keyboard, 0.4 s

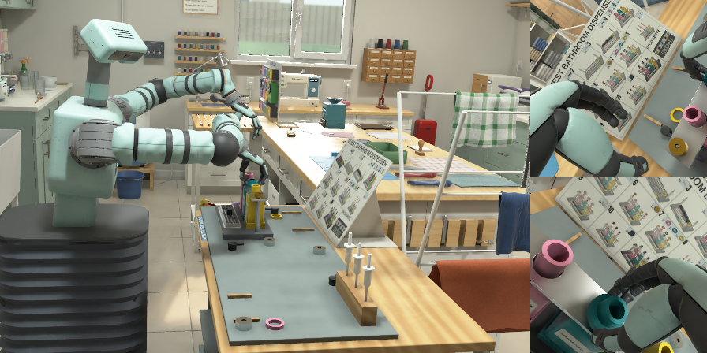R -19 481 1872, -4 100 2, 99 4 17, 34, tips 12 15 104, 21 62 105, 5 60 105. L -48 356 2016, 0 100 -1, -98 0 18, 44, tips 12 -11 104, 20 -67 105, 6 -68 105. Base. Camera 631, 1 24 97, 100 -5 0

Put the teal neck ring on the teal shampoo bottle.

R> z6 thumb 0 -7 0 index 0 5 0 middle 0 5 0 L> x1
